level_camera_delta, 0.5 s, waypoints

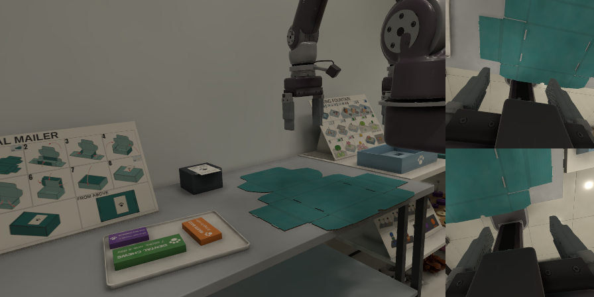R 507 126 885, 0 100 0, 86 0 51, 94. L 213 111 819, 0 100 0, 86 0 51, 94. Base. Camera 1153, -1 20 98, 100 7 0

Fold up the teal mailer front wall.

R482510478500532500460 L508513523500467500500 B500500500
